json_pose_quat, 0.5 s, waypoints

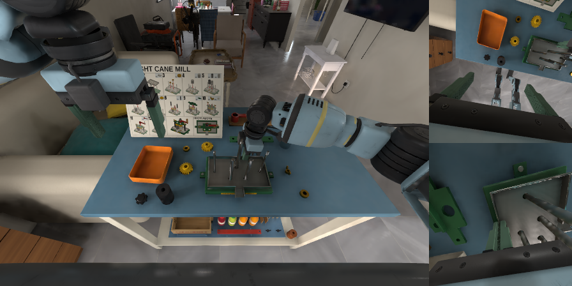R 538 -118 42, -1 8 -100, -100 0 1, 3. L 398 163 308, 0 0 -100, 0 -100 0, 110. Base. Head 0 48. Camera 184 0 510, 67 0 -74, 0 -100 0
{"right": {"position": [0.538, -0.118, 0.042], "rotation": [0.022, -0.706, 0.707, 0.032], "gripper": 0.003}, "left": {"position": [0.398, 0.163, 0.308], "rotation": [0.000, -1.000, 0.001, 0.001], "gripper": 0.110}, "base": [0.000, 0.000, 0.000], "head": [0.000, 0.838]}

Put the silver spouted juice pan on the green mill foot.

{"right": {"gripper": 0.014}, "left": {"position": [0.399, 0.163, 0.308]}}
